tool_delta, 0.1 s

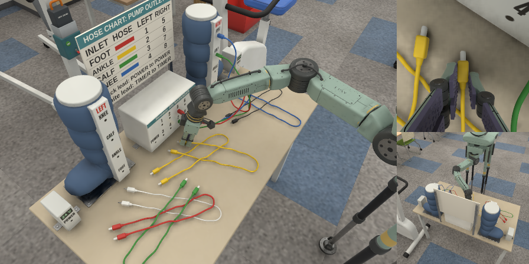R -36 890 724, -23 97 2, 9 0 100, 13. Base. Camera 913, 1 76 65, 100 -2 0

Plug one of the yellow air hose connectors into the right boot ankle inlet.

R498499498500500500493 B500500500
